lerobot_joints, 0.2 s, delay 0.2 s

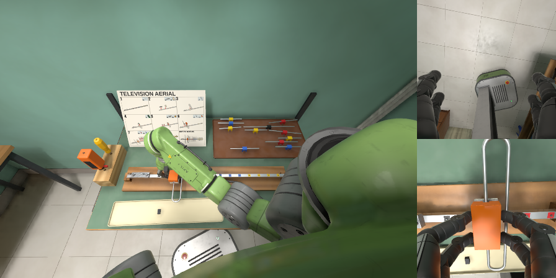R joints -28 -23 75 55 129 135 -87, 427 -12 85, 1 0 -100, -42 -91 0, 35, tips 18 -25 146, 18 25 146, -18 26 146, -18 -25 146. L joints 100 -30 75 73 73 -163 137, 19 541 134, 0 0 -100, 96 -28 0, 126, tips 18 74 147, 18 -74 147, -18 -74 147, -18 74 147. Torso joints 788. Base. Head -25 55. Camera 96 -29 764, 52 -24 -82, -42 -91 0
{"right_j1.pos": -28.2, "right_j2.pos": -23.1, "right_j3.pos": 74.8, "right_j4.pos": 54.9, "right_j5.pos": 129.1, "right_j6.pos": 135.3, "right_j7.pos": -87.3, "right_grip.pos": 27, "right_thumb_x.pos": 18.4, "right_thumb_y.pos": -25.1, "right_thumb_z.pos": 146.0, "right_index_x.pos": 18.4, "right_index_y.pos": 25.5, "right_index_z.pos": 146.1, "right_middle_x.pos": -18.4, "right_middle_y.pos": 25.6, "right_middle_z.pos": 146.2, "right_ring_x.pos": -18.4, "right_ring_y.pos": -24.9, "right_ring_z.pos": 146.3, "left_j1.pos": 100.2, "left_j2.pos": -29.7, "left_j3.pos": 74.7, "left_j4.pos": 73.1, "left_j5.pos": 73.3, "left_j6.pos": -162.9, "left_j7.pos": 136.8, "left_grip.pos": 100, "left_thumb_x.pos": 18.4, "left_thumb_y.pos": 74.0, "left_thumb_z.pos": 146.6, "left_index_x.pos": 18.4, "left_index_y.pos": -74.1, "left_index_z.pos": 146.5, "left_middle_x.pos": -18.4, "left_middle_y.pos": -74.1, "left_middle_z.pos": 146.5, "left_ring_x.pos": -18.4, "left_ring_y.pos": 74.1, "left_ring_z.pos": 146.5, "t1.pos": 788.0, "forward.pos": 0.0, "left.pos": 0.0, "turn_left.pos": 0.0, "pan.pos": -25.0, "tilt.pos": 55.1}

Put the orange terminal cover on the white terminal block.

{"right_j1.pos": -28.1, "right_j2.pos": -22.7, "right_j3.pos": 73.3, "right_j4.pos": 55.3, "right_j5.pos": 130.2, "right_j6.pos": 133.8, "right_j7.pos": -86.4, "right_grip.pos": 16, "right_thumb_x.pos": 18.4, "right_thumb_y.pos": -12.3, "right_thumb_z.pos": 141.8, "right_index_x.pos": 18.4, "right_index_y.pos": 7.5, "right_index_z.pos": 140.2, "right_middle_x.pos": -18.4, "right_middle_y.pos": 6.6, "right_middle_z.pos": 140.2, "right_ring_x.pos": -18.4, "right_ring_y.pos": -5.3, "right_ring_z.pos": 140.3, "left_j1.pos": 100.2, "left_j2.pos": -29.7, "left_j3.pos": 74.7, "left_j4.pos": 73.1, "left_j5.pos": 73.3, "left_j6.pos": -162.9, "left_j7.pos": 136.8, "left_grip.pos": 100, "left_thumb_x.pos": 18.4, "left_thumb_y.pos": 74.0, "left_thumb_z.pos": 146.6, "left_index_x.pos": 18.4, "left_index_y.pos": -74.1, "left_index_z.pos": 146.5, "left_middle_x.pos": -18.4, "left_middle_y.pos": -74.1, "left_middle_z.pos": 146.5, "left_ring_x.pos": -18.4, "left_ring_y.pos": 74.1, "left_ring_z.pos": 146.5, "t1.pos": 787.9, "forward.pos": 0.0, "left.pos": 0.0, "turn_left.pos": 0.0, "pan.pos": -25.0, "tilt.pos": 55.1}
